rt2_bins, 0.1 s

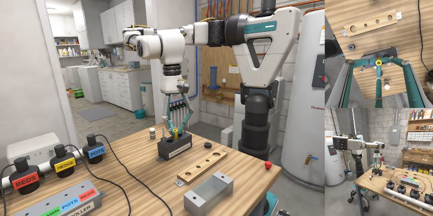R 421 -134 84, 0 0 -100, 65 -76 0, 14, tips 0 -13 199, 11 7 199, -12 7 199. Base. Camera 858 274 365, -65 -70 -30, -71 70 -7

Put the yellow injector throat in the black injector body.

0 128 128 125 128 128 128 255 128 128 128 128 128 128 128 128 128 128 128 128
